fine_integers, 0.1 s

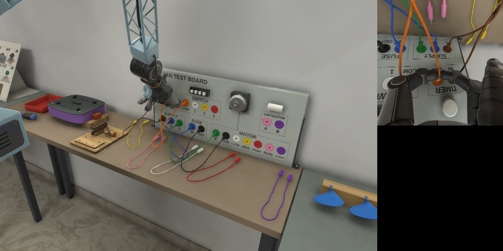R 813 -138 157, 67 6 -74, 6 99 13, 0, tips 0 -14 157, 30 113 167, 0 8 159, -30 115 165. Camera -171 -590 601, 84 29 -45, 34 -94 2
81261,-13832,15693,1318,24003,1348,0,0,-1395,15744,3034,11252,16716,0,837,15860,-3034,11500,16494

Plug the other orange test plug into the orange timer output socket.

81493,-13864,15678,1297,23992,1348,25,0,-367,15169,3034,10936,16885,0,-536,15059,-3034,10709,17038
